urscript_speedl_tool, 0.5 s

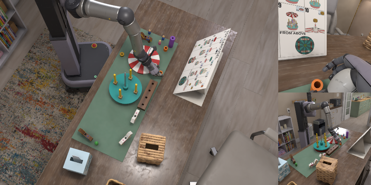R 191 1611 753, 54 82 20, 35 0 -94, 31, tips 12 9 104, 13 70 105, 5 37 62, -8 34 55. Base. Camera 1671, 3 93 35, 100 -4 0

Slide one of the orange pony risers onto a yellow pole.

speedl(in_tool([-0.022, 0.000, 0.034, 0.00, 0.00, 0.00]), a=5)
rq_move(188)
set_thumb([0.000, 0.014, 0.000])
set_index([0.000, -0.015, 0.001])
set_middle([0.000, 0.000, 0.000])
set_ring([0.000, 0.000, 0.000])
set_base([0.000, 0.000, 0.000])
